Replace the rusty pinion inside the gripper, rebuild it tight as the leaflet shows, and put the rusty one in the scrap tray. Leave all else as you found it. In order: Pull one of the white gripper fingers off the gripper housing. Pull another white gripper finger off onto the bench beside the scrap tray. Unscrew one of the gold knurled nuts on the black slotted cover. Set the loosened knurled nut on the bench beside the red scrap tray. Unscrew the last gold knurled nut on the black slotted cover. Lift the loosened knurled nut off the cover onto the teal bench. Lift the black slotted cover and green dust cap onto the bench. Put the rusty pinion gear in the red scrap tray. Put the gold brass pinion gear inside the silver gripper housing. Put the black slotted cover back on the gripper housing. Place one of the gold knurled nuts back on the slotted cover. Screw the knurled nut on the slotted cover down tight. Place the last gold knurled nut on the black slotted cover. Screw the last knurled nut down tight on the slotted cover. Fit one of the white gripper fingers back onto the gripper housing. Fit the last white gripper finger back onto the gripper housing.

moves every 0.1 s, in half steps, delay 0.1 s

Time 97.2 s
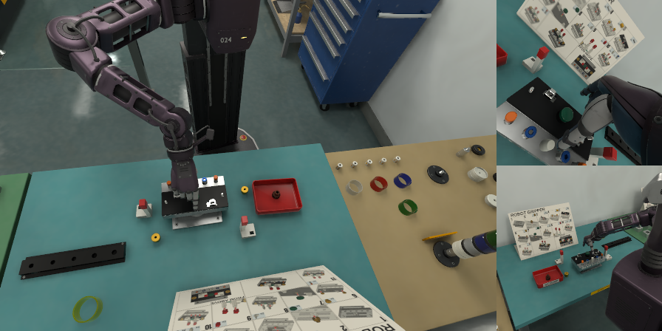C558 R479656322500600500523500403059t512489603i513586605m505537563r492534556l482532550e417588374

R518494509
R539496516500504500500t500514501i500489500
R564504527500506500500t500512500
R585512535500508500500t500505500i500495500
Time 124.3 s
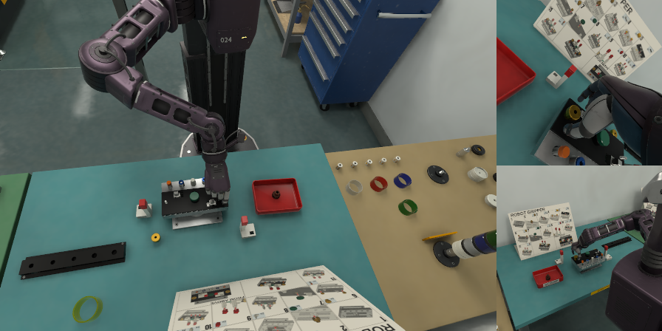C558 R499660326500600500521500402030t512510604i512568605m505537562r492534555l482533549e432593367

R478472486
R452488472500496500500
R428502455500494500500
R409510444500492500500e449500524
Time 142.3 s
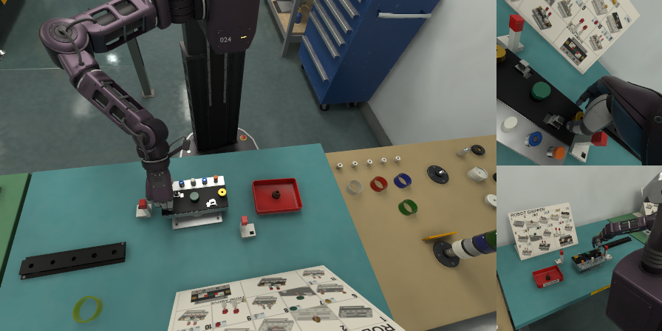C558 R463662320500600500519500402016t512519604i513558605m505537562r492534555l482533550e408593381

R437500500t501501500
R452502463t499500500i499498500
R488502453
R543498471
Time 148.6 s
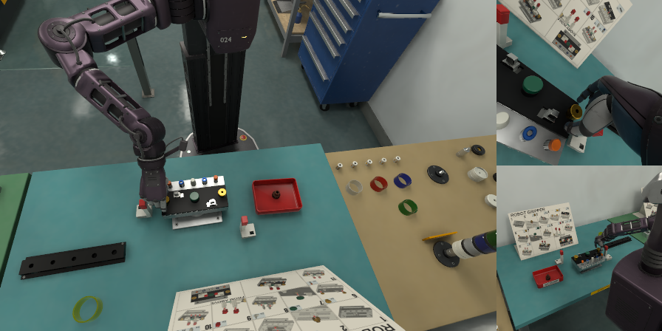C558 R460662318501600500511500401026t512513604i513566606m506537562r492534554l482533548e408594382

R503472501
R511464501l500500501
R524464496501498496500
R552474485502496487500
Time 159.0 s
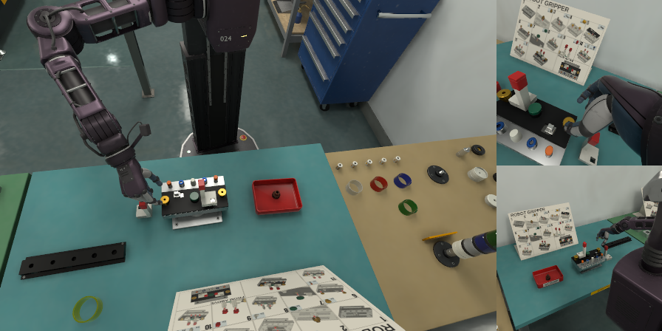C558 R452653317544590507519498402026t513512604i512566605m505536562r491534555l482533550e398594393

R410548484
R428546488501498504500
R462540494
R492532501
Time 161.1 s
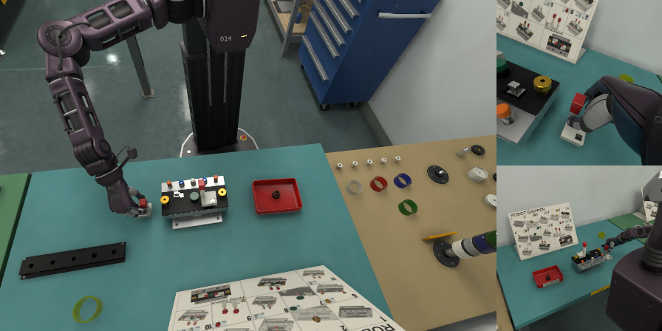C558 R444672315542591507516500401008t513523605i513551606m505536562r491534555l482533550e401600390

Rt501509498i502489496m500500498r500500498l500500498
Rt502514496i503484494m500500497l501500498
Rt501515495r500500497
R503496503t501516495i502485494m500500497l501501498
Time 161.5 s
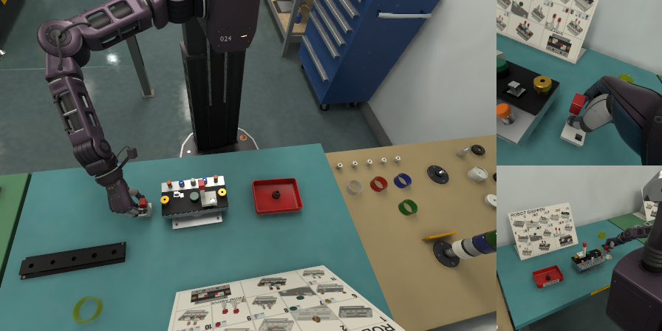C558 R444672315542591507516500401007t513523605i514549605m505536560r491534553l482533548e401600390

R503482503m500500497r500500498
R503460503r500500498l500500498
R505432503
R512408504m500500497r500500498l500500498
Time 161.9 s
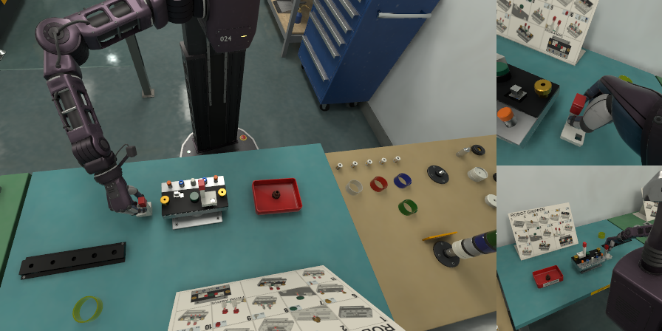C558 R444667316542591506516500401006t512524604i513549605m505536557r491534551l482533546e399597392

R525392506
R541392509t503516495r500501498l500501498
R564420514500498500500m500501498r500501498
R584452516500496500500
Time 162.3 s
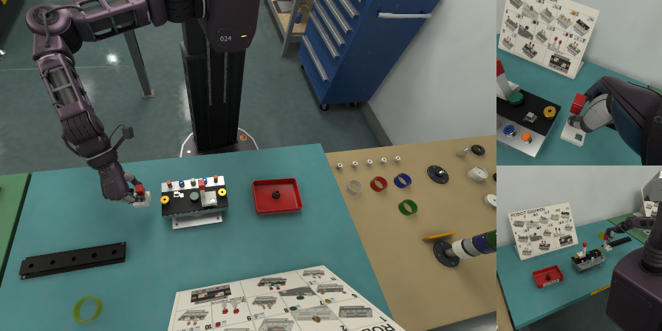C558 R450647317542591506515499401006t512524604i513549605m505537555r492534549l482534544e397593394

R597486518
R597508518502496499500e528496463
R580516517e525496468
R554512511500498500500
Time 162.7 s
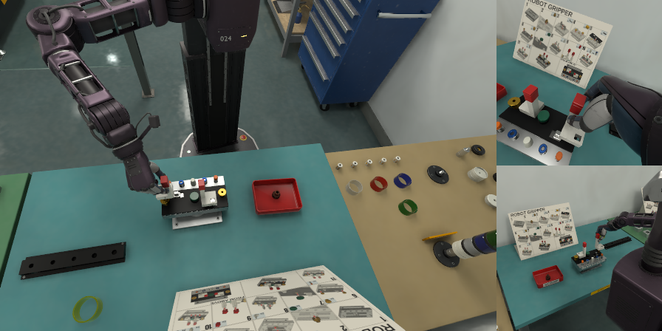C558 R467645320542591508518500402007t513524604i513549605m505538553r492535548l482534544e401592388

R528506508
R510500505
hold
hold
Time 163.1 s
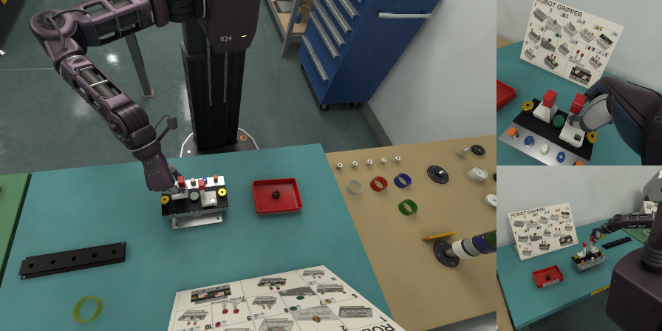C558 R472646321541591508518500402007t513524604i513549605m505538553r492535548l482534544e403592387

hold
R502500499499500503500
R503500497496500506500
R504502494496500506500
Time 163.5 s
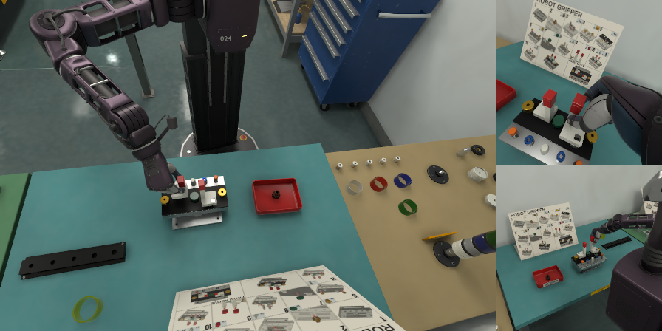C558 R472646321541591507518500402007t513524604i513549605m505538553r492535548l482534544e403592386

R504504499
R503506501
R501506504
R501508502
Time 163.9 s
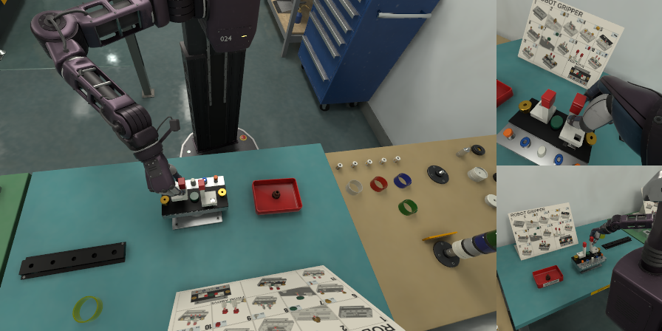C558 R473647320539592506519499402007t513524604i513549605m505538553r492535548l482534544e404592386

R501510502
R503510501
R503510501
R501510502t501515495m500500499r500501499l500501499
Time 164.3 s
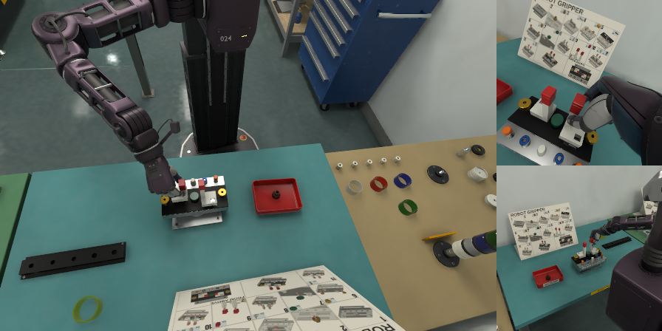C558 R473649320539592506519499402007t513524604i513549605m505538553r492535548l482534544e404593385

R501512502
R501512502
R503512501
hold
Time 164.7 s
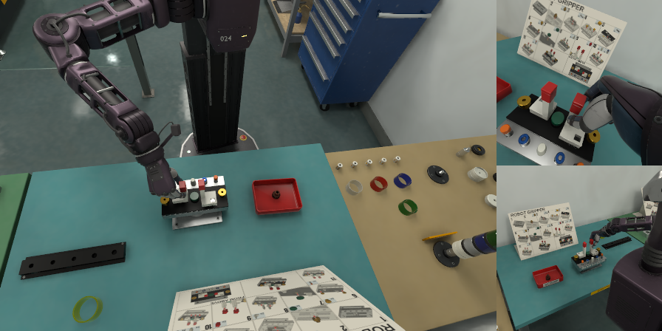C558 R473652320539592506519499402007t513524604i513549605m505538552r492535547l482535543e404594385

R501502504
hold
R501502502
hold
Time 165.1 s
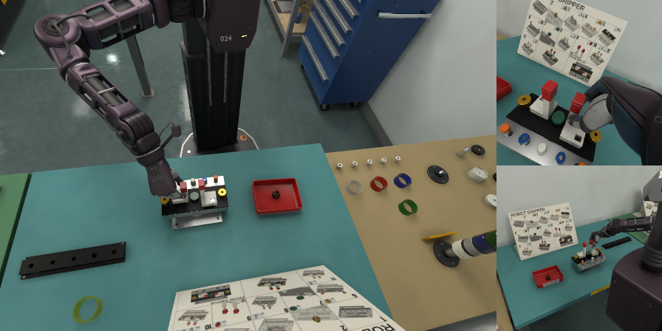C558 R473652320539592506519498402007t513524604i513549605m505538552r492535547l482535543e404594385

Rt501522492i504478490m500500501
R501502502t503533484i507468481l501500501
Rt504537481i508465477r500501500
R501504502
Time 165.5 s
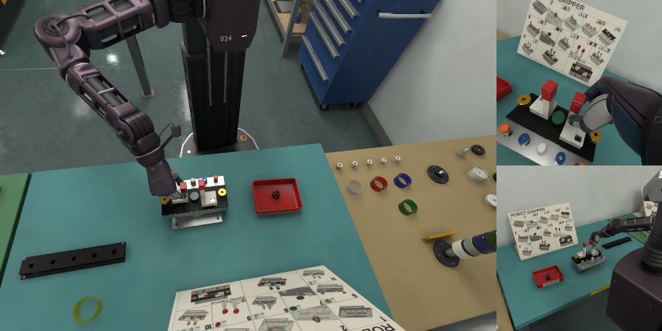C558 R473652320539592506519499402005t513525604i513549605m505538553r492536547l482535543e404594385

R499504503l500500499
R499506504i508464476m500500499
R497510505
R496512506
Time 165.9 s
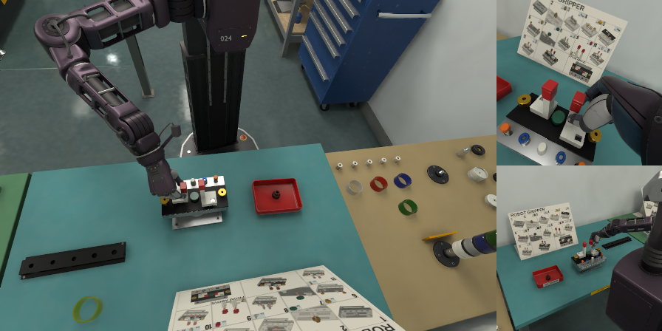C558 R473652320539592506519498402005t514526604i513549605m505538553r492536547l482535542e404594385

R494516506
R494520506
R492522507
R492524507t503533482
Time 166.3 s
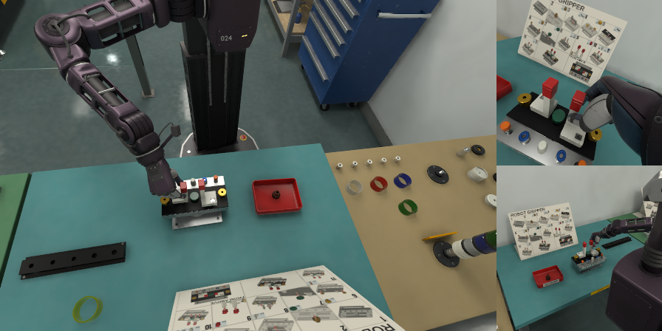C558 R472653321540592505519497402004t515528603i514551606m505538552r492536547l482535542e404594386

R490526508
R490528508
R490530508
R492530507
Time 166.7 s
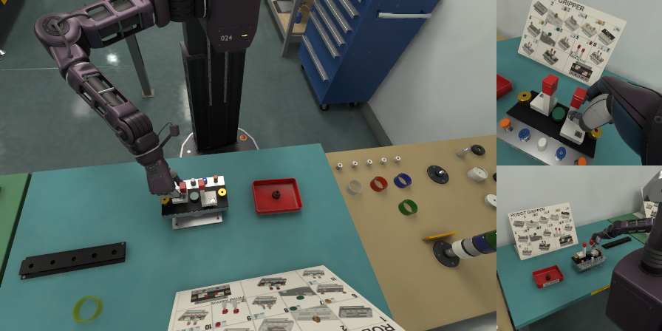C558 R472654321540591504519496402002t517531602i513554606m505538552r492536547l482535542e403595386

hold
R493528504
Rt500526486
hold
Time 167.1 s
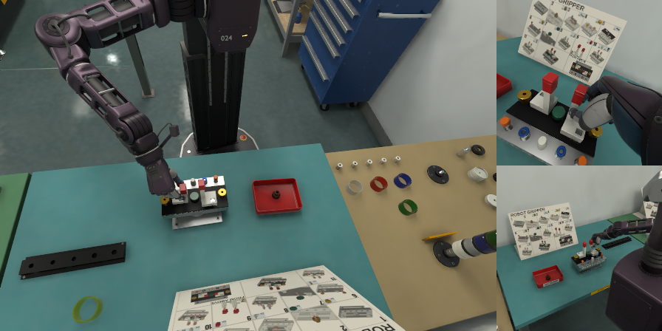C558 R471654321540591504519496402000t518535600i513558607m505538552r492536547l482535542e403595387

hold
R497510503t499521489i507460480
R501498502t499509496i502481495
R503498501t500499500i500501500
R503500503t500499500i500504500
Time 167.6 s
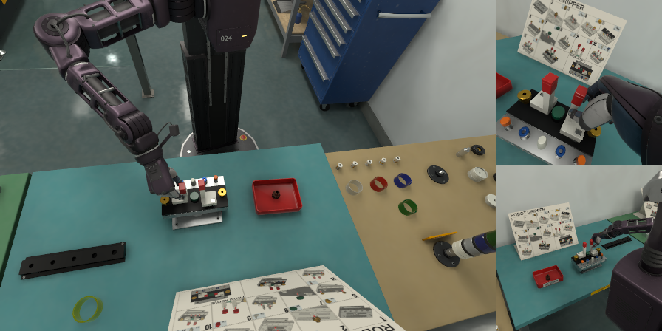C558 R471654321539592505519498402002t518533601i513558607m505538552r492536547l482535542e403595387

R503498503t500497500i500505500
R501494502t498484502i500511498m500499504r500498502l500499503
R494484500t496474503i500514498m500500505r500499503
R480472498t496479503i500510499m500500505r500498506l500498505
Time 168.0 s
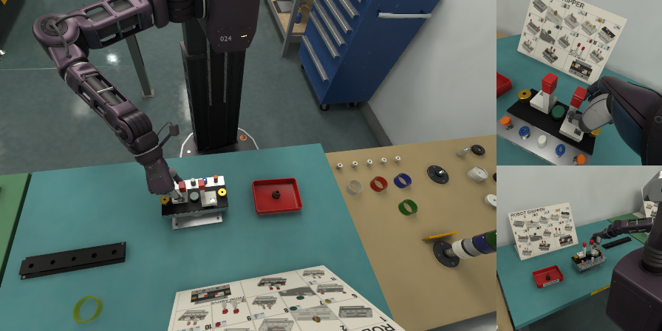C558 R471653321539592506518499402021t516519603i513569605m505537555r492535549l482534545e403594387

R465454495t497488501i500503500m500500505l500499503
R449436492t498496500m500500505r500500503
R442426490r500500502l501500501
R442426490t499499500m500500502r500500502l501500501
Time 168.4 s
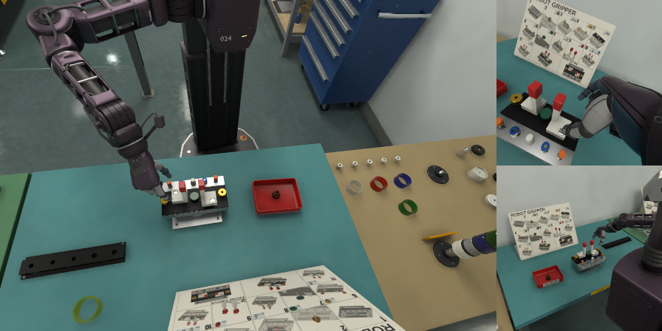C558 R461641320539592506518498402035t513507604i513573605m505537561r492534554l482533548e398592392

R456442494l500500501
R471460495l500500501
R486480496l500500502
R496494499
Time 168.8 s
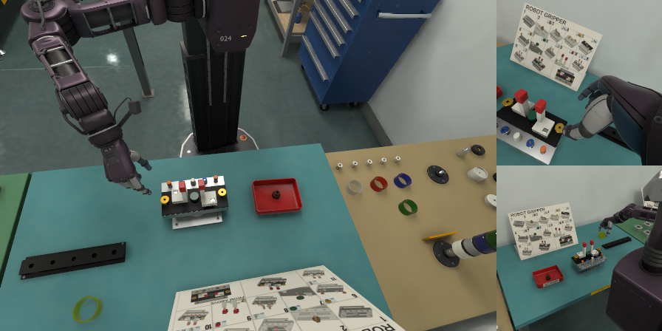C558 R454633318539592506518499402035t513507604i513572605m505537562r492534555l482533549e396590395

hold
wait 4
R504500501
hold
hold
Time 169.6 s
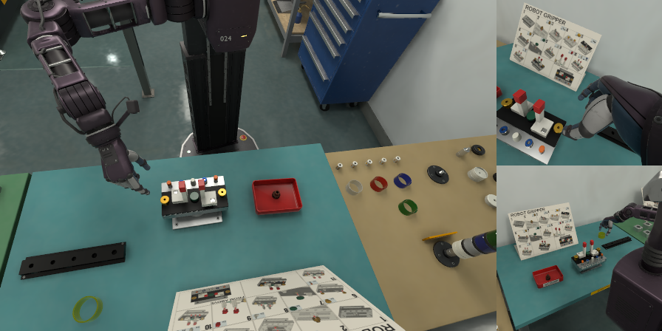C558 R454633318539592506519499402035t513507604i513572605m505537562r492534555l482533550e396590395

hold
hold
hold
hold
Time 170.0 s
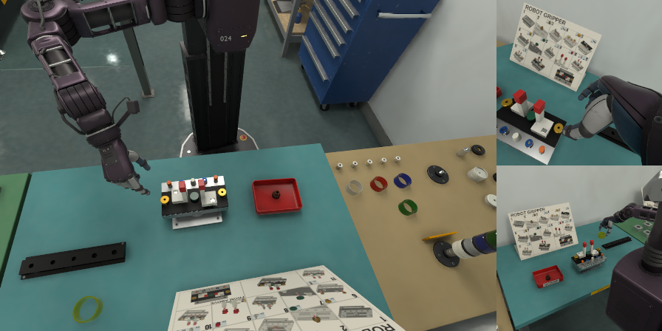C558 R454633318539592506518499402035t513507604i513572605m505537562r492534555l482533550e396590395

hold
hold
hold
hold
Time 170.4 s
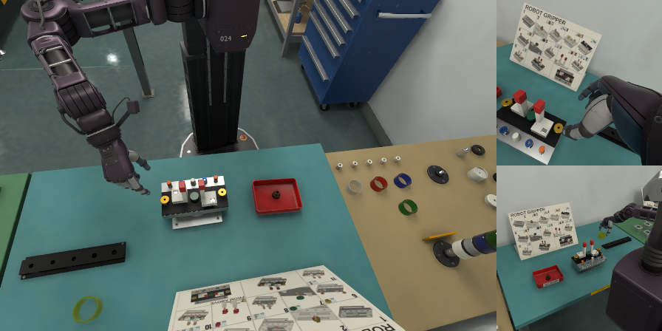C558 R454633318539592506518499402035t513507604i513572605m505537562r492534555l482533550e396590395

done
